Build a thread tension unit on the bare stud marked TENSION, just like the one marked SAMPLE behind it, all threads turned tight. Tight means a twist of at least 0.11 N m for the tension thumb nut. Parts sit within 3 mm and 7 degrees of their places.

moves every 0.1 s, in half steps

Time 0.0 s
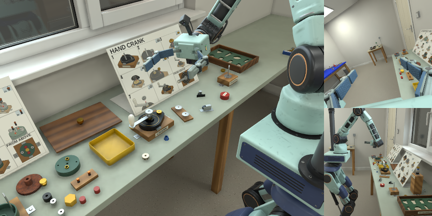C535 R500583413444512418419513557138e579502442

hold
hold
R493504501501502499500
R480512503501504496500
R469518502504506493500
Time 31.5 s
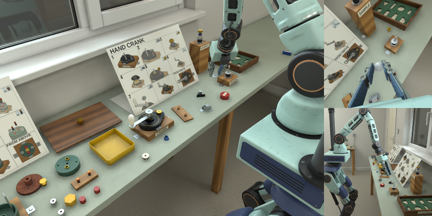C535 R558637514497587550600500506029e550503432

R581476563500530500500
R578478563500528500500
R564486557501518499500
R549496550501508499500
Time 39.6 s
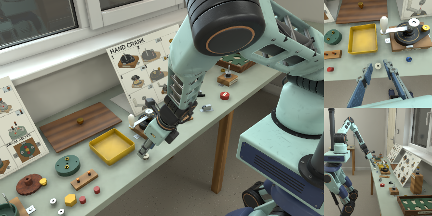C535 R482656411461587530560499580040e520524340

hold
hold
hold
R496510501
R491522503499500501500
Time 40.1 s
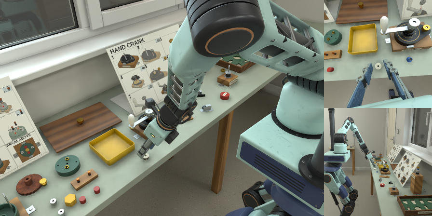C535 R482657411461587529560500580040e519525340

R493524501
R497520500
R499512499
R500504500
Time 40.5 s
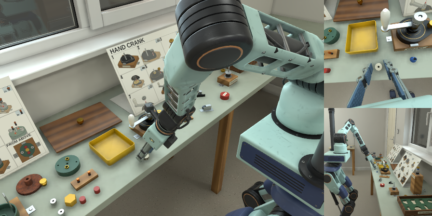C535 R481661412461587529560500580040e517530339

hold
R500498500500500500480
hold
R500500500
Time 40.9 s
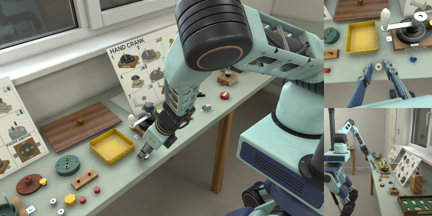C535 R481661412461587529560500580034e517530339

hold
hold
hold
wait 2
R504474504500504500500
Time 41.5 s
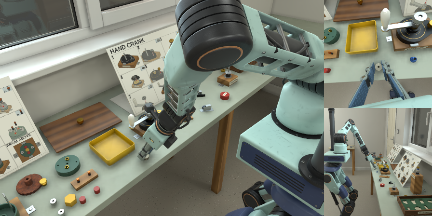C535 R481661412461587529560500580024e517530339

R510448513500508500500
R526440533500512500500
R543444556500516500500
R557458570500518500500
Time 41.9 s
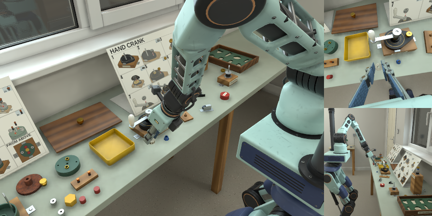C535 R488648421464587533568501573024e522516346

R564474577500518500500
R564482580500516500500e485494548
R564486580499516499500e482496554
R564486580501518499500e484496558
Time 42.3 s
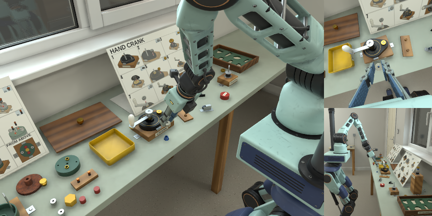C535 R502644439468587537577501564024e519513358

R565486581501518499500e485496562
R566486579501516499500
R565486581501518499500
R565486581500518500500
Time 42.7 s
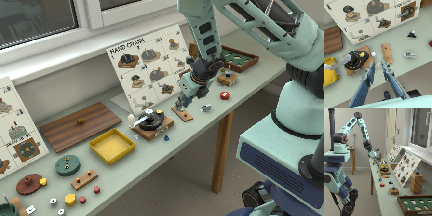C535 R517641456474587541585500553024e516512373

R564486580500518500500
R564484580500516500500e502498574
R567484580501516499500
R566486579501518499500
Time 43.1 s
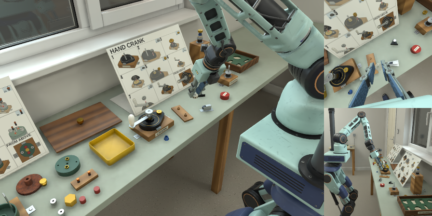C535 R531638474479587544590500543024e517511390

R565486581501518499500
R565486581500518500500
R567486580500518500500e519504571
R567486580501516499500e519508565
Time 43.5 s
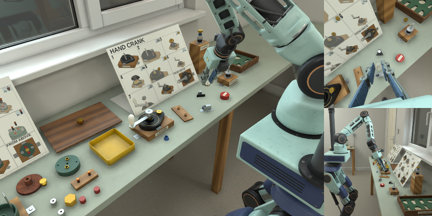C535 R546634492485588546595500530024e522511407

R567488580501516499500e522510565
R567488577500518500500e523512561
R567488577501518499500e523514561
R567488577501516499500e525516560
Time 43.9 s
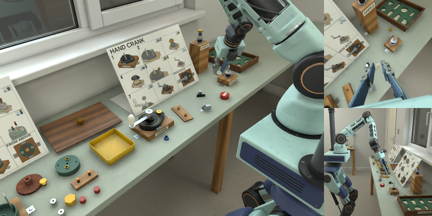C535 R560632510491588547598500518024e527513421

R568490576501516499500e525522560
R570494574503516500500e525526560
R560498570503514500500e523530555
R546504561500510500500e519532548
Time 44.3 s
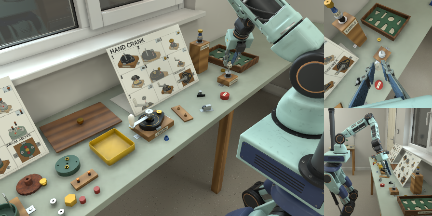C535 R575631526497588548600500507024e533518434

R535510553
R519516543
R509518535503500500500
R501512521
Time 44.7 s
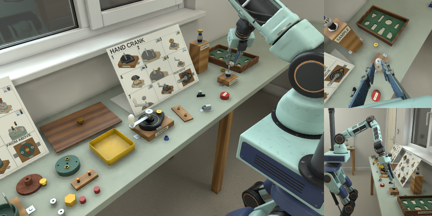C535 R579635535497588548600500506024e536525443

hold
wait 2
R500500500
hold
hold
